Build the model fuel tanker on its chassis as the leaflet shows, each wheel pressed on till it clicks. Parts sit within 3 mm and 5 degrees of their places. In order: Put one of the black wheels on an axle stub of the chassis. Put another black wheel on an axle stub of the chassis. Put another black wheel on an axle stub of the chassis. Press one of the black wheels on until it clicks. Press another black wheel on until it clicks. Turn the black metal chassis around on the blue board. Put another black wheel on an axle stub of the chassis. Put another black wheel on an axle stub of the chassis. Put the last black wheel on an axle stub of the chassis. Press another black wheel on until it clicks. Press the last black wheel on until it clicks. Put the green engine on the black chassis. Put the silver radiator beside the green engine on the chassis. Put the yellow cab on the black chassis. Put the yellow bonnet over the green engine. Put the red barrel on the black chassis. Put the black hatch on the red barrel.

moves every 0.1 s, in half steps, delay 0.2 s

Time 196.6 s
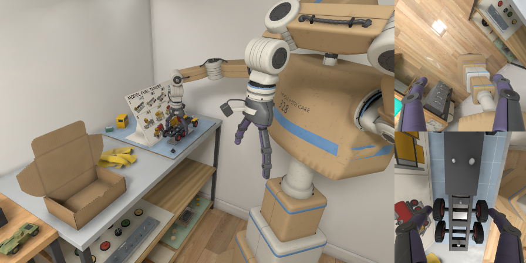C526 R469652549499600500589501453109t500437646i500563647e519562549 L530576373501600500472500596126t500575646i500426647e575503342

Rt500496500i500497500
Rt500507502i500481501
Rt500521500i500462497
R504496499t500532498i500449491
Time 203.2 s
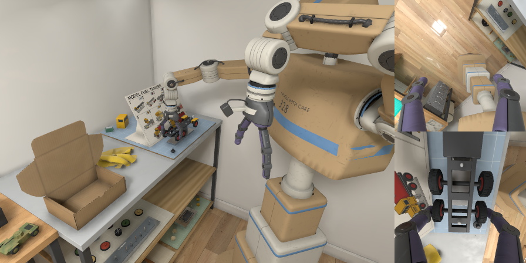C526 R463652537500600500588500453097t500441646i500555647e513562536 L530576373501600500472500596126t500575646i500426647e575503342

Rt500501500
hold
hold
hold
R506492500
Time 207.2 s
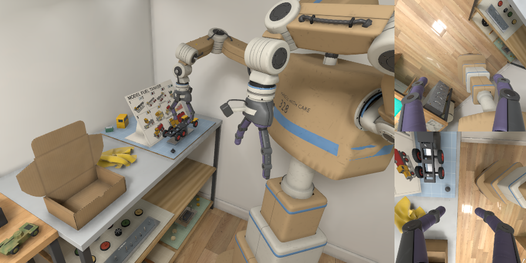C526 R480614507500600501589500453058t500463646i500537647e518528541 L530576372501600500472500596126t500575646i500426647e575503342

B501494510
B503486521
B504479533
B505474543
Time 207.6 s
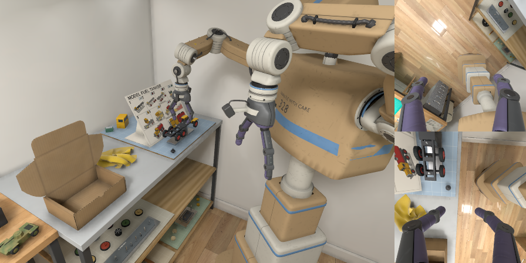C526 R478614506500600501590500455058t500463646i500537647e516528541 L531576372500600500470500595126t500575646i500426647e576503342

B507467553
B508461561
B509458568
B510455573
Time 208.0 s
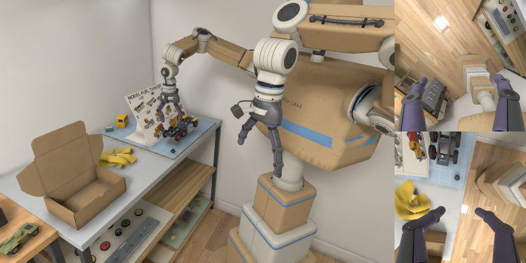C526 R464614499500600501595500468058t500463646i500537647e499528539 L535576374500600500457500590126t500575646i500426647e583503350

B511453576
B511451578
B510452576
B510453576
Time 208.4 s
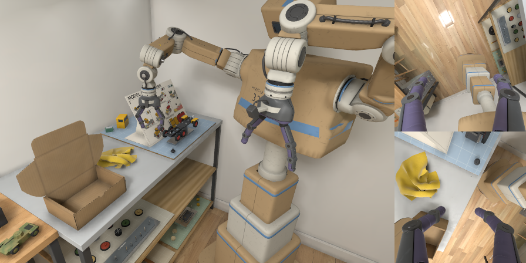C526 R444614483500600501600500490058t500463646i500537647e470528531 L542576378500600500438500578126t500575646i500426647e593503364

B510455573
B509459565
B508462560
B507468552
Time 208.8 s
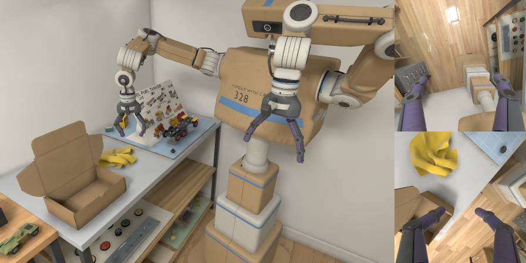C526 R428614464500600501599500513058t500462646i500537647e443528516 L547576383500600500422500562126t500575646i500426647e601503382

B505475541
B504480532
B503487520
B501494509
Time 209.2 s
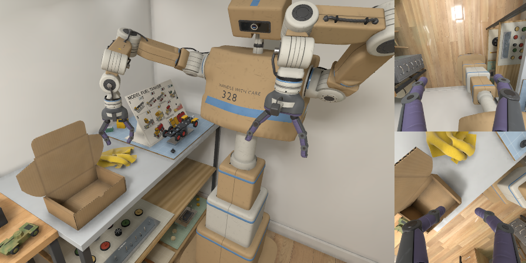C526 R420614450500600501596500527058t500462646i500537647e426528502 L550576387500600500413500550126t500575646i500426647e604503394

hold
hold
hold
hold
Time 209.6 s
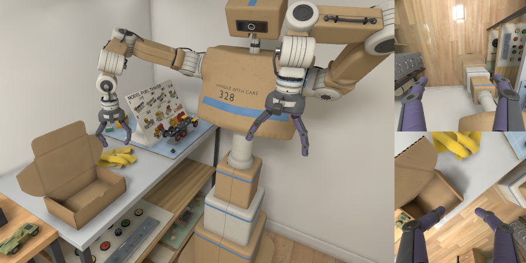C526 R419614447500600501595500530058t500462646i500537647e423528498 L550576388500600500412500548126t500575646i500426647e604503398

R505506518500514504500
R511514535501532506500
R517524554501548511500
R519532567499562516500e489512531
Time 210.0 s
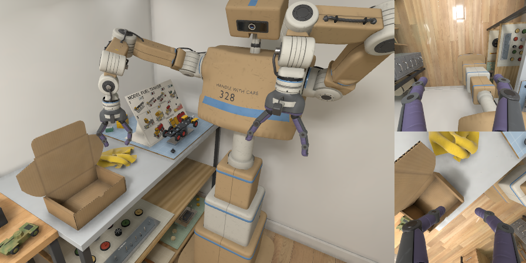C526 R420615450498600501597502522058t500462646i500537647e422529499 L550576388500600501412500548126t500575646i500426647e604503398

R515542571498572517500e491510527
R507550573496580518500e492518520
R491556570495582521500e489532517
R479558567491580523500e489540514
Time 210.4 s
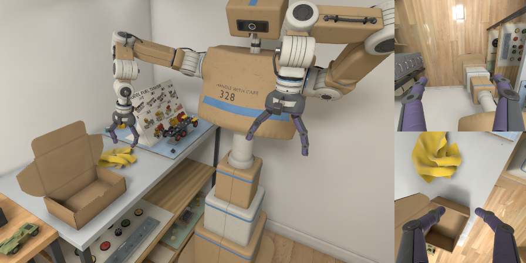C526 R422624464487599503596513474058t500462646i500537647e419532507 L550576388500600500412500548126t500575646i500426647e604503397

R472554567489580522500e490540523
R464546569485578523500e491542534
R458534576483578524500e492538549
R456522579482576525500e495528552
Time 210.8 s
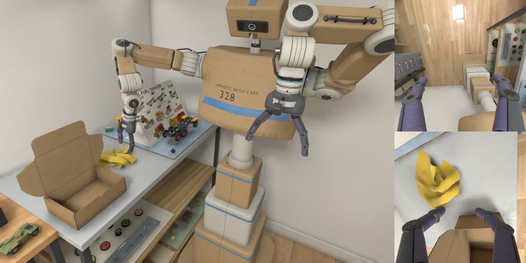C526 R416637479475596508560522423058t500462646i500537647e417540512 L550576388500600501412500548126t500575646i500426647e604503398

R449514580478576527500
R446506578475576529500
R439504570472574528500
R430506561472574528500
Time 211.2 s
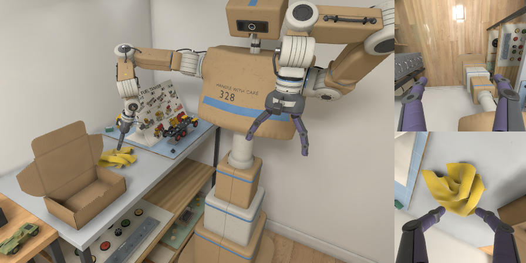C526 R404642496462592512503514401058t500462646i500537647e416547525 L550576388500600500412500548126t500575646i500426647e604503398

R426506552472570528500e513526547
R424506549472566528500
R426506561474560520500
R433504575480550510500
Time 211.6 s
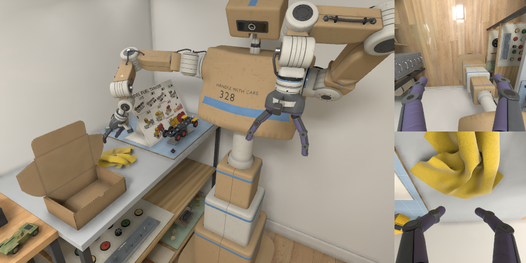C526 R388644509452586517450489414058t500462646i500537647e419553539 L550576388500600501412500548126t500575646i500426647e604503398

R447504597487538498500
R455506618493532486500
R463508628496526479500
R469508631500524478500
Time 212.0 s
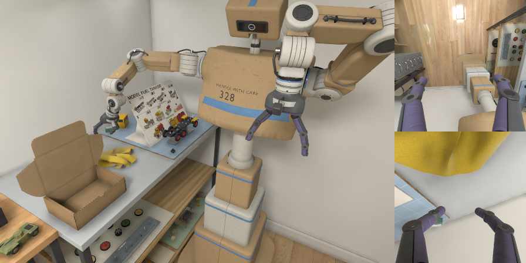C526 R374646529457587524423478440058t500462646i500537647e423555551 L550576388500600500412500548126t500575646i500426647e604503398

R471508626501522477500
R475508617502520478500
R480502592503516485500
R485498566503510489500
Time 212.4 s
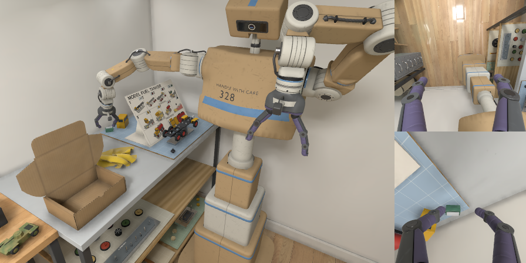C526 R367650557478593529411493455058t500462646i500537647e425556556 L550576388500600500412500548126t500575646i500426647e604504397

R493498535502506495500
hold
hold
hold
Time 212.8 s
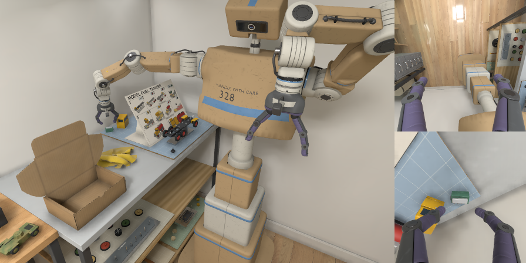C526 R364650569487594531408500462058t500462646i500537647e421557546 L550576388500600500412500548126t500575646i500426647e604504397

hold
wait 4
R504494500
hold
R503494501
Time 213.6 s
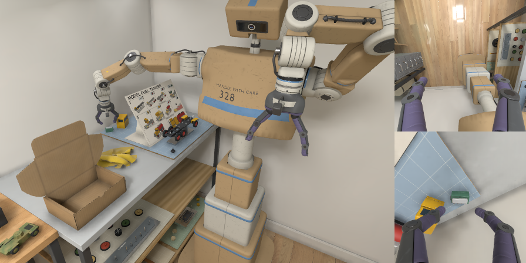C526 R364651569487594532408500462058t500462646i500537647e421557546 L550576388500600500412500548126t500575646i500426647e604504397

hold
hold
R504506500
R504518503
